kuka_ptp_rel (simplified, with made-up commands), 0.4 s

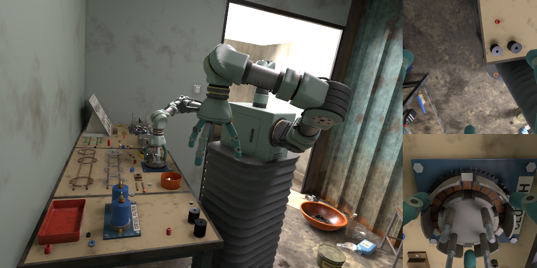R joints 93 97 -109 130 -128 93 57, 267 -452 44, 0 2 -100, -64 77 1, 106, tips 0 -61 146, 53 31 147, -53 31 147. L joints 123 37 -100 89 -108 125 -82, 495 215 343, 0 0 -100, 0 -100 0, 142, tips 0 82 147, 71 -41 147, -71 -41 147. Torso joints 390. Base. Camera 937 683 550, -63 -73 -24, -77 62 13

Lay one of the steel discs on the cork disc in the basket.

R: PTP_REL {A1 2.56, A2 1.24, A3 8.85, A4 1.64, A5 1.70, A6 12.08, A7 -5.81}
R: GRIP(105.4)
